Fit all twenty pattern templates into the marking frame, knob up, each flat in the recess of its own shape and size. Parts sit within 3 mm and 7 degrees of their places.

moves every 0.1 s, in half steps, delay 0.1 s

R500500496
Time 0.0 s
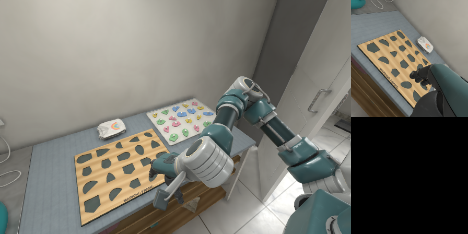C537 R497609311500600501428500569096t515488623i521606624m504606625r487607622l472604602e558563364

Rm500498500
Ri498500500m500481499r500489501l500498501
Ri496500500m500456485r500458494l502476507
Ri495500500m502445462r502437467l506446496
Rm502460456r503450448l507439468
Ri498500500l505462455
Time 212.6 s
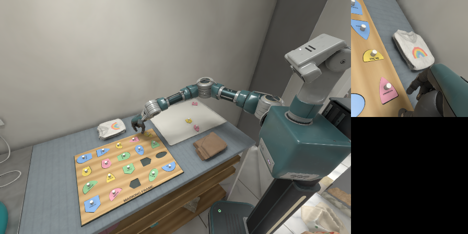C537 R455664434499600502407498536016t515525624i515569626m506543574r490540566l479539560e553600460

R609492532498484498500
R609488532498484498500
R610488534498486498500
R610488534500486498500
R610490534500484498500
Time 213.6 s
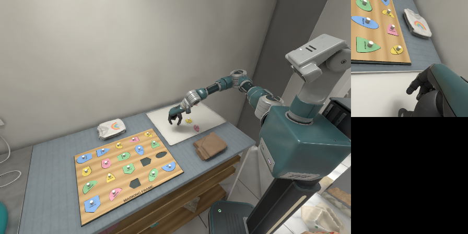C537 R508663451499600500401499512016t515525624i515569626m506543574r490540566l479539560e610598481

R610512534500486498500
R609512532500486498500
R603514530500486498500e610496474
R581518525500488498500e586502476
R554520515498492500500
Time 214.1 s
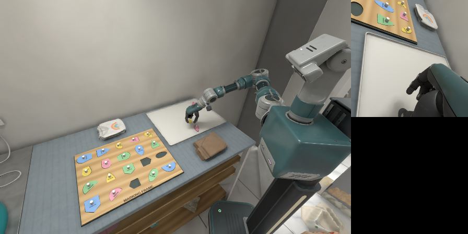C537 R537667460500600500400500499016t515525624i515569626m506543574r490540566l479539560e639596475

R527514508
hold
R500500498
hold
hold
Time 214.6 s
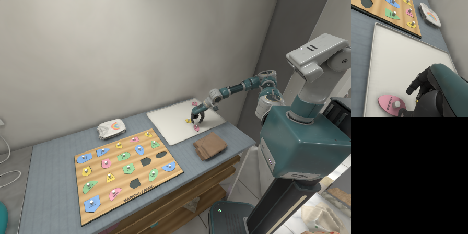C537 R540669461500600500400500497016t515525624i515569626m506543574r490540566l479539560e642595474

hold
R500500496
R498500496
hold
R500500498
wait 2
R502506496502498500500t500502500i500497499
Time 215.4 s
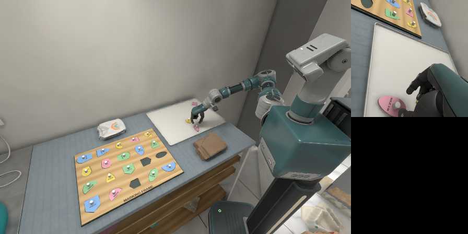C537 R540669461500600500400500497016t515525624i515569626m506543574r490540566l479539560e641595474

R504516496t501506499i501492498m500500499r500500499l500500498
R506522495t500502500i500497500m500501500r500501500l500499500
R504524496t500502500i500499500l500499500
R502524496t500505499i500496499m500500498r500500498l500500499
R502522496t500501500i500499500m500500501r500499500l500501500
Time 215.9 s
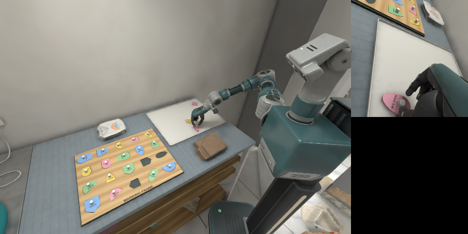C537 R540674460500600500400500496009t515530624i516564625m506544573r490541565l479539559e640595475

R502516498t500504499i500495499m500500499r500500499l500501499
R500510498t500502501i500499501m500500502r500500501l500500501
R500506498i500498501r500500501
Rt500502501i500498501
Rt500505500i501495500
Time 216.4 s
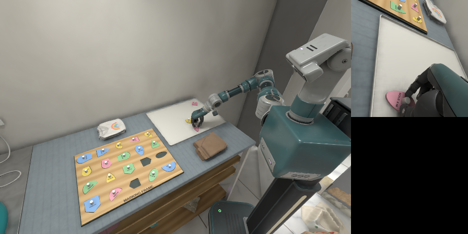C537 R540677460500600500400500496004t515533625i516561626m507543575r490540566l478539559e639595475

Rt500506500i501494500
Rt500502499i500498499
Rt500506498i500494498m500500498r500500499l501500499
R500496498t500508497i501492497m500500497r500500497l501500497
R500476498500498498500m500500497
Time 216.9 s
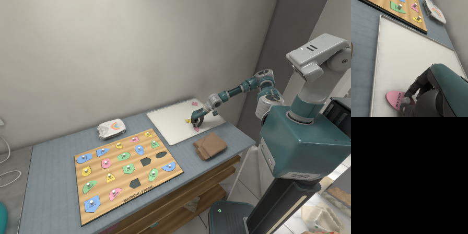C537 R540676460500600500400500497001t515535625i516558626m507544573r490540565l479539558e639595475

R497454494500492498500t501508498m500500497r500500497l501500497
R482446476500474500500m500500497r500500497l501500498
R462452455498452500500m500500497r500500497l500500498e463506512
R442468437498438498500
R431480426498434498500m500500497r500501498l500501498
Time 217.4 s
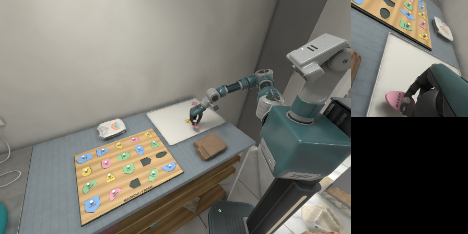C537 R534666453501600500405501468001t515535625i516558626m507544569r490540560l479539555e633596477

R426488417498434500500
R426488417498434500500
R428488416500434500500m500501498r499501499l500501499
R428488418500434500500
R428494418498434500500
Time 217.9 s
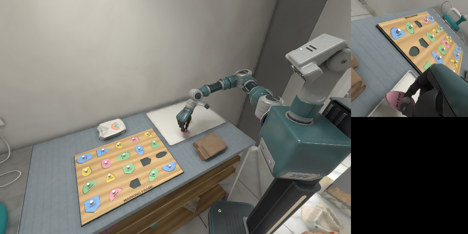C537 R515663433501600500439501421001t515535625i516558626m507545565r490541558l479541553e602598481

R428500418498434500500m500500499r500501499e363504475
R430506418498434502500
R430508418500434502500
R432512418500434500500
R430512418500434500500
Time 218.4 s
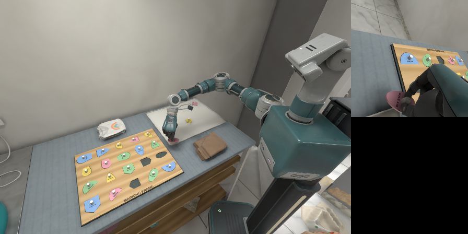C537 R494665411501600500499500400001t515535625i516558626m507545565r490542558l478541553e567601470

R435514424498438500500e377520409
R441516429498442502500e393514406
R457516446500454502500
R473516464500468502500
R488510483500484500500
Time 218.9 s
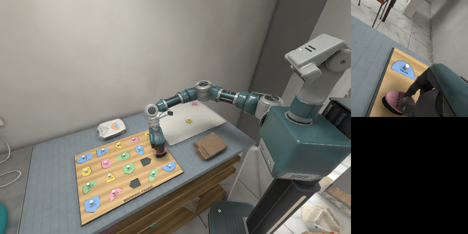C537 R482669398501600500537500407001t515535625i516558626m507545565r490542558l478541553e543605449

hold
hold
hold
hold
R506506501495502509500
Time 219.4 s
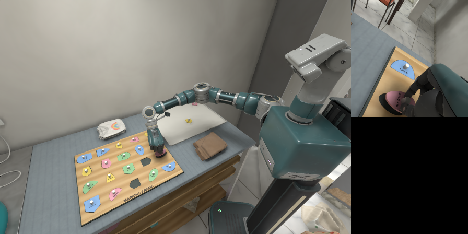C537 R482669397500600499539499408001t515535625i516558626m507545565r490542558l478541553e542606448

R509514505490504517500
R511518509490506519500
R509514505492504517500
R506512501495502511500
R504508500
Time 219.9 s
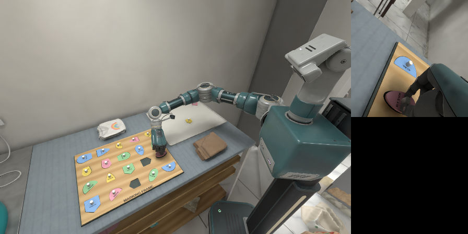C537 R483673399488599492537497407001t515535625i516558626m507545565r490542558l478541553e549608455

R504506500
R506504499502500496500
R502506498507500485500
R497510494512500479500
R495508494510500483500
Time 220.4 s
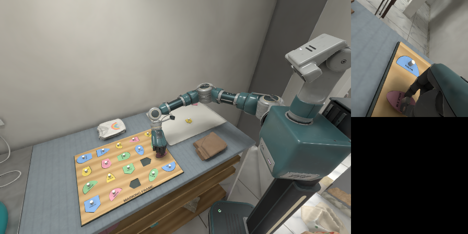C537 R483676399497600497536498407001t515535625i516558626m507545565r490542558l478541553e545609452

hold
hold
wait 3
R504500498
hold
hold
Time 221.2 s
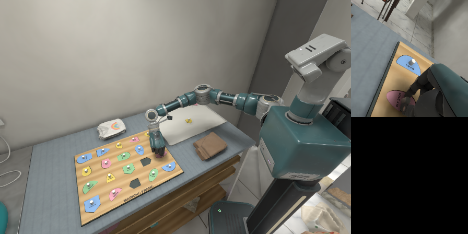C537 R483675399499600498536499407003t515534625i516559626m507545565r490542558l478541553e544609450

Rt501504499i501496499
Rt501500500i500499500
Rt500499500i500501500
Rt500498500i500502500
Rt500498500i500503500
Rt500497500i499503500
Rt500495500i499505500m500500502r500500502l500499502
Ri499505500l501498503
Rm500498505r500499506l501497503
Rt501500500i499503500m499499504l501498503
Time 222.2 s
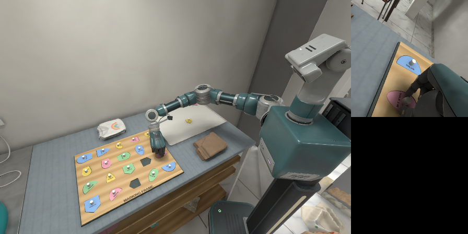C537 R483676399499600498536499407010t515529625i515564625m507545566r490542560l479539555e544609450

R502486498502500500500t501496500i500506500r500499505l500500502
R502462498502502500500t500496500i500504500m500500502r500500502l500500501
R511446515502506500500i500502500m500500502r500500502l500500501e512468521
R526448546502512500500m500500502l500500501
R543462574502516500500m500500502
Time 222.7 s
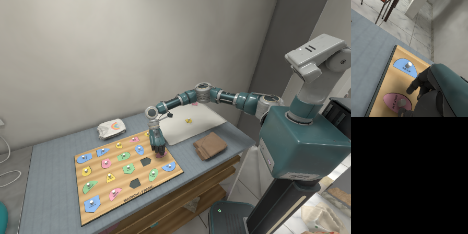C537 R485667403499600500533500405016t515525625i515569626m506543572r490541566l479538558e548604455

R551476592500518498500m500500502l500501501
R553484595500520498500m500500502
R555486595502520498500l500501501e577488555
R555486595502518500500e577484549
R555486597502518500500e576484543
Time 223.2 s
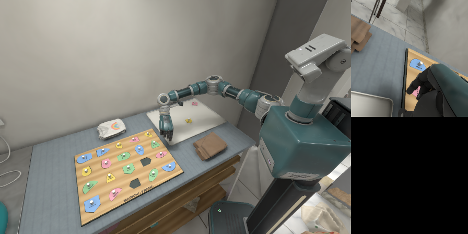C537 R497663425500600500518500402017t515525625i515569626m506543574r490541566l478539559e568600471

R555490597500518500500
R555496597500518500500
R555504597500518498500
R557508597502518498500
R555508597502518500500
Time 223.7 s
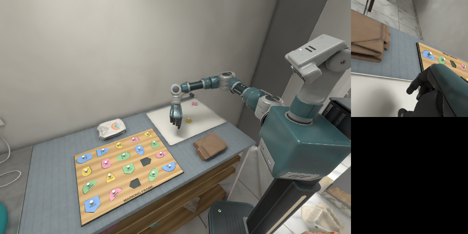C537 R511662450500600500502500400017t515525625i515569626m506543574r490541566l478539559e588600478

R555510595500518500500
R555510593500518500500
R555512591500518500500
R546514580502514500500
R534520559502510500500
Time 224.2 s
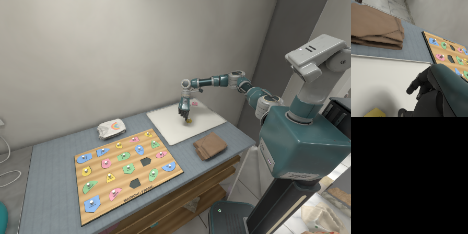C537 R526666476500600500485500401017t515525625i515569626m506543574r490541566l478539559e602599481

R521516532502506500500
R511508513
R504500500500502500500
hold
hold
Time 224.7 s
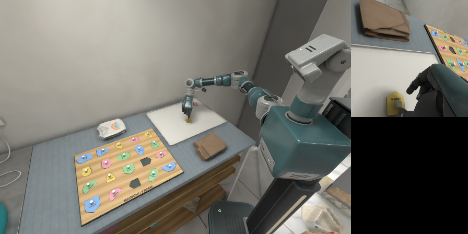C537 R528668481500600500481500402017t515525625i515569626m506543574r490541566l478539559e603599481

R500506498t500502500i500498500
R500514496t501507499i501494499m500500499r500500499l501500499
R500520496t500503500i500497500m500500501r500499500l501500500
R500524496t500503499i500497499m500500501
R502524498t500506499i500494499m500500498r500500498l500500499
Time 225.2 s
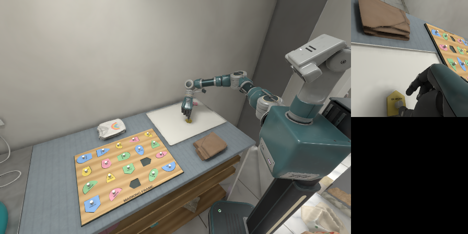C537 R528672481500600500481500402010t515529624i515566625m506543574r490540566l479539559e602600481

R502520498t500501500i500498500m500501500r500501500l500500501
R502514498t500504499i500496499m500500498r500501498l500500499
R502510496t500501501i500499501m500500502r500500501l500500501e488496501
Rt500502501i500498501
Rt499502501i500498501
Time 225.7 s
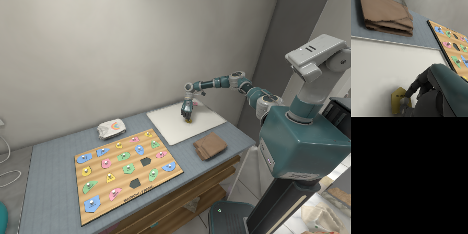C537 R528676481500600500481500402004t515533624i515561626m507543574r490540565l479539559e600600480

Rt500504500i501495500
Rt500505500i501494500
Rt500503499i500497499
Rt501507497i501493497m500500497r500500498l500500498
R502496498t501508497i501493497r500500497l501500497
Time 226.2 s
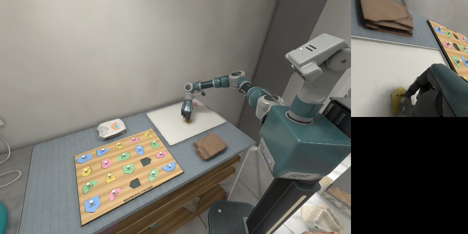C537 R528676481500600500481500402001t515535625i516559626m507543575r490540566l479539560e600600480

R502474498t500509498i501492498m500500497
R499450492500504500500i501492498m500500497r500500497l501501497
R485444465500514500500m500500497r500500497
R466454435500526500500m500500497l500500498
R451472410500532500500t501508497m500500497r500500497l500500498
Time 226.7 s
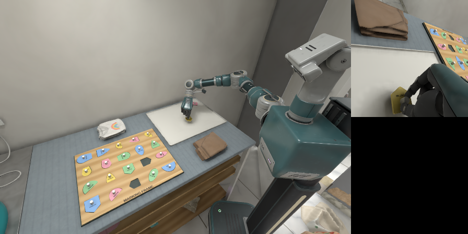C537 R526668477500600500475500403001t515536625i516559626m507544569r490540561l479540555e604598481

R444482401500532500500
R444490397500532500500m500500497r500501498l500501498
R442490397500532502500
R444490397500532502500
R444490395500532502500t502508498m500501499r499501499
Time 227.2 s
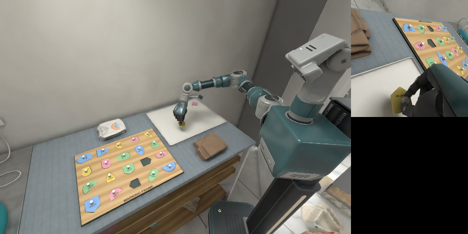C537 R511664452501600500449500414001t515536624i516559626m507544565r491541558l479541552e599599480

R444490395500532502500e449500493
R444490395500532502500e441494490
R444490397500532502500
R444492397500532502500
R444496397500532500500
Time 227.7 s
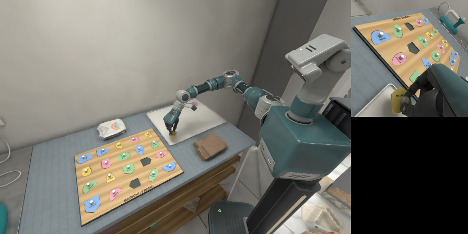C537 R496662425500600500428500431001t515536624i516559626m507545565r490542558l479541552e583598477

R446500395500534500500
R444502395500534502500
R444504395500532502500e407498449
R444506397500532502500
R444508397500534502500
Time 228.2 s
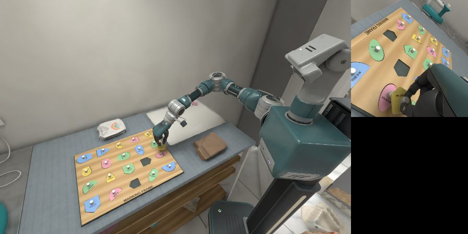C537 R480663397501600500410501456001t515536624i516559626m507545565r490542558l479541552e559598465

R446508395500534502500
R446508395500532502500
R446506395500532502500e419514403
R446506397500532502500e424508395
R446506399500532502500e433512390
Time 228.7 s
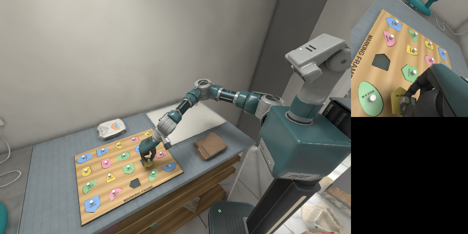C537 R467665373501600500402501480001t515536624i516559626m507545565r490542558l479541552e537601442

R451508404500530502500e446516391
R463514423500524500500e461514407
R475518448500518502500
R488514475
hold
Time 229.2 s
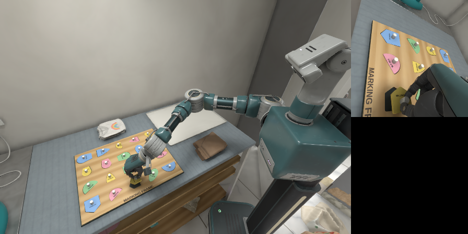C537 R456668354500600500400500502001t515536624i516559626m507545565r490542558l479541552e528605422

hold
hold
R504508502486502505500
R505516506475504508500
R505520510473504511500
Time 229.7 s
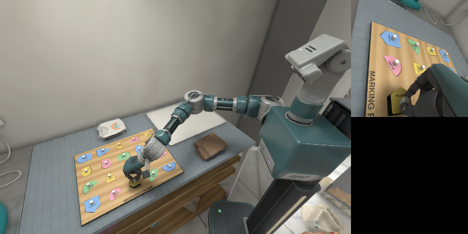C537 R456670354497600492400497503001t515536624i516559626m507545565r490542558l479541552e529608426

R505518508479504510500
R504516502486502505500
R502510498
R502504500500500500500
R504504502506500499500
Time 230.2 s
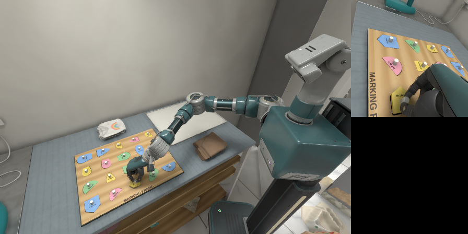C537 R456673355493598481400494505001t515536624i516559626m507545565r490542558l479541552e532612430

R502506498520500496500
R499506488531500493500
R501504488526500494500t500507498i502491497r500501500e480482454
hold
hold
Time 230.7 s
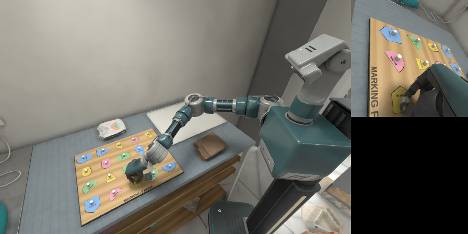C537 R456675354497600497400497505001t515536624i516559626m507545565r490542558l479541552e528609423

hold
R502500498
hold
Rt500505499i500494498
Rt500502500i500498500
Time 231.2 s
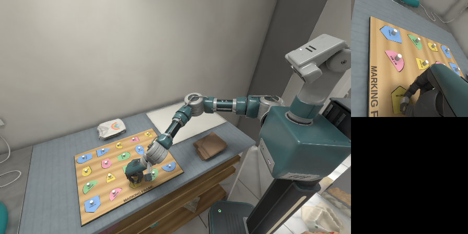C537 R456675355497600497400497505001t515535624i516558626m507545565r490542558l479541552e529609423

Rt500499500i500501500
Rt500499500i500501500
Rt500498500i500502500
Rt500497500i500502500
Rt500495500i500504500m500500502r500499502l500499501
Ri499503499m500501503r500498503l501498503
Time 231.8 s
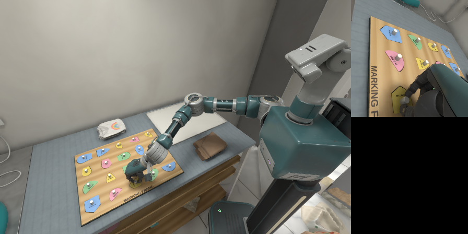C537 R456675355497600497400497505008t515530625i516563626m507545566r490542559l478540553e529609423

Rt500498499m500499506r500498504l500499505
Rr500498504
R502494498t500498500i499502500m499500502l500500503
R502472498502500498500t500495500i500505500m499500502r500500502
R505452508m500500502r500500502l501500502
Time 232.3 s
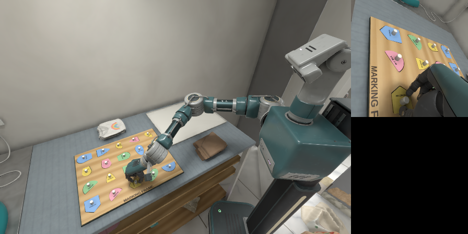C537 R457673355497600498400497505013t515527624i515566625m506544571r490539563l478539558e528608423

R520450540502502498500i500503500m500500502
R537466575t500499500m500500502r500500502e527474574
R545480596502502498500r500501501e541480591
R550488602e549486592
R550492604502502496500e557488591
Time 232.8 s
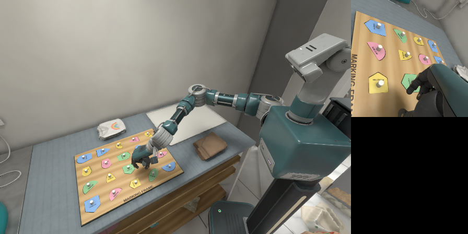C537 R465665373498600499400499506017t515524624i515569625m506544574r490540566l479539559e536602441

R550492604e560486585
R550494604502502498500
R552494604
R552492604
R552492604502502498500e587490570
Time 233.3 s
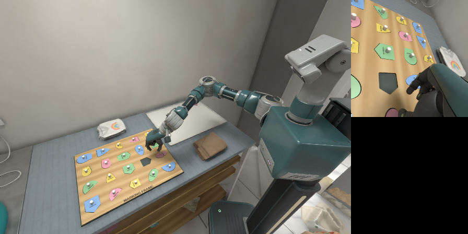C537 R479664403500600499400500507017t515524624i515569625m506544574r490540566l479539560e555600462

R552494604e588486562
R550494604e594490555
R552496604500502500500e597494549
R552492604500502500500
R552494604
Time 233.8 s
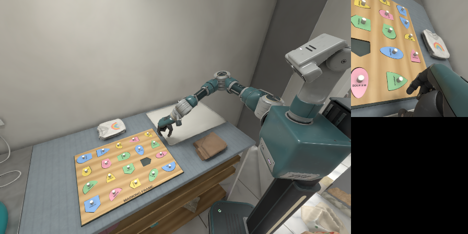C537 R491663427500600500400500509017t515524624i515569625m506544574r490540566l479539560e580598476

R552492604
R552494604500502498500
R552496604
R552500604502502500500
R552504604502502500500
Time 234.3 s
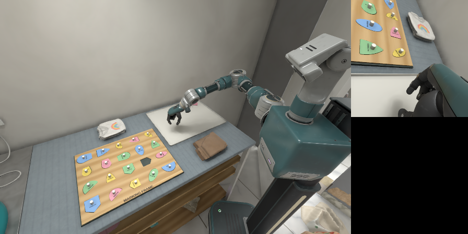C537 R504662454500600500401500510017t515524624i515569625m506544574r490540566l479539560e604597481

R552506604500502500500
R552504604
R554504603500502500500
R554504603e553502491
R552504604e545504492
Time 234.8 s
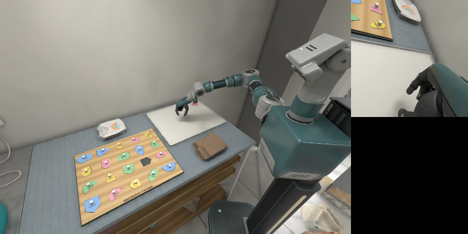C537 R518663484500600500401500512017t515524624i515569625m506544574r490540566l479539560e622597480

R552504602500502500500e535504491
R552504602e528500493
R554504601e520502494
R552504602e512508495
R552504602502502498500
